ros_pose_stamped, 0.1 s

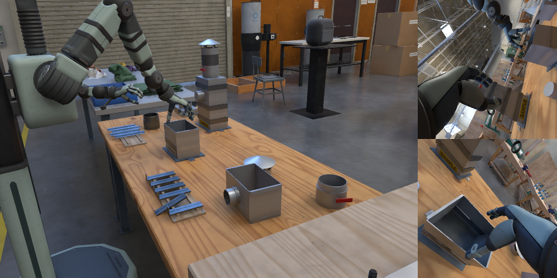R 512 -115 151, 0 3 -100, 99 -16 -1, 81, tips 13 -10 103, 20 89 104, 5 90 105, -9 34 55. L 473 218 185, 73 -38 -57, -24 64 -73, 36, tips 13 -15 105, 20 -63 105, 6 -63 105, -9 -34 55. Base. Camera -79 -1237 521, 51 79 -34, 83 -56 -4
right_pose: {position: {x: 0.5123, y: -0.1149, z: 0.1508}, orientation: {x: -0.761, y: -0.649, z: -0.011, w: 0.013}}
right_gripper: {position: 0.0806}
right_thumb: {thumb_x: 0.0130, thumb_y: -0.0105, thumb_z: 0.1032}
right_index: {index_x: 0.0198, index_y: 0.0891, index_z: 0.1043}
right_middle: {middle_x: 0.0050, middle_y: 0.0899, middle_z: 0.1055}
right_ring: {ring_x: -0.0086, ring_y: 0.0339, ring_z: 0.0554}
left_pose: {position: {x: 0.4729, y: 0.2185, z: 0.1854}, orientation: {x: -0.269, y: 0.846, z: -0.327, w: 0.325}}
left_gripper: {position: 0.0359}
left_thumb: {thumb_x: 0.0126, thumb_y: -0.0149, thumb_z: 0.1046}
left_index: {index_x: 0.0202, index_y: -0.0635, index_z: 0.1050}
left_middle: {middle_x: 0.0057, middle_y: -0.0634, middle_z: 0.1052}
left_ring: {ring_x: -0.0087, ring_y: -0.0336, ring_z: 0.0554}
base: {forward: 0.0000, left: 0.0000, turn_left: 0.000}

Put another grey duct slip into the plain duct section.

right_pose: {position: {x: 0.5093, y: -0.1184, z: 0.1523}, orientation: {x: -0.761, y: -0.649, z: -0.014, w: 0.014}}
right_thumb: {thumb_x: 0.0131, thumb_y: -0.0104, thumb_z: 0.1031}
right_index: {index_x: 0.0200, index_y: 0.0896, index_z: 0.1040}
right_middle: {middle_x: 0.0053, middle_y: 0.0901, middle_z: 0.1051}
right_ring: {ring_x: -0.0083, ring_y: 0.0336, ring_z: 0.0558}
left_pose: {position: {x: 0.4699, y: 0.2148, z: 0.1879}, orientation: {x: -0.268, y: 0.846, z: -0.326, w: 0.326}}
left_gripper: {position: 0.0361}
left_thumb: {thumb_x: 0.0128, thumb_y: -0.0144, thumb_z: 0.1046}
left_index: {index_x: 0.0202, index_y: -0.0636, index_z: 0.1049}
left_ring: {ring_x: -0.0088, ring_y: -0.0336, ring_z: 0.0555}
base: {forward: -0.0231, left: -0.0135, turn_left: -0.071}
